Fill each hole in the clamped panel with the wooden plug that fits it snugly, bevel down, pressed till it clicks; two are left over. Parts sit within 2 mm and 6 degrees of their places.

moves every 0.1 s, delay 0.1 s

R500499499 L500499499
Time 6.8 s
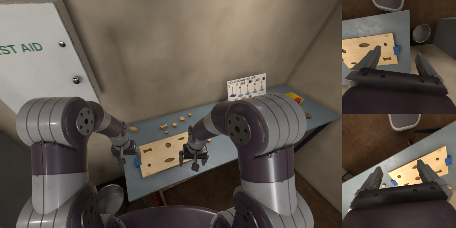C544 R524656330500600501400500497094e536544291 L448661337500600499400500497094e449547296

B501496499
B502486498
B504472496
B506459495
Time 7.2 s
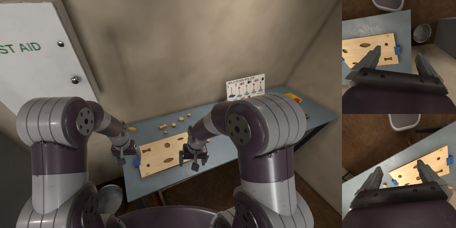C544 R525656330500600501400501497094e537544291 L449662337501600499400501496094e450547296

B508448493
B509441492
B510438491
B510440491
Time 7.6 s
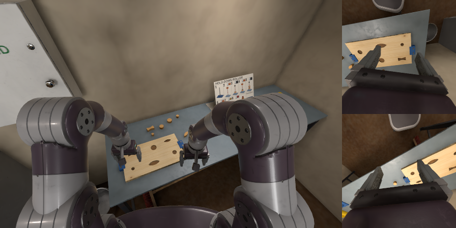C544 R525656330500600501400500497094e533544290 L448661337500600499400500497094e446547295

B509444492
B507451493
B506462495
B504475497
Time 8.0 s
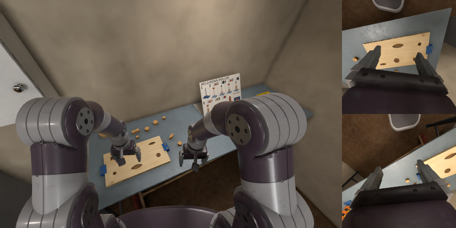C544 R523656330499600501400499497094e534544290 L447661337500600499400500497094e447547296

B502489498
B507497499
B517499498
B530497498
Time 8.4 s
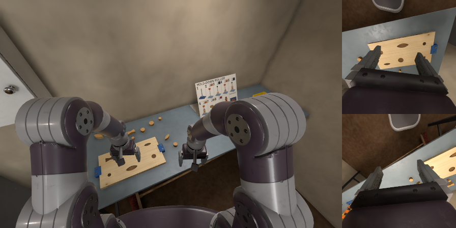C544 R524656331500600501400500497094e536544291 L447661338500600500400500496094e449547297

B541495496
B551494495
B557493495
B560492495
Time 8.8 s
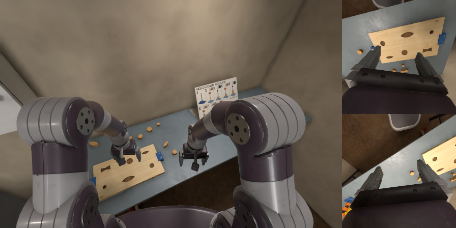C544 R524656330500600501400500497094e536544291 L448661337500600499400500497094e449547296

B561492495
B559493495
B553493495
B545494495
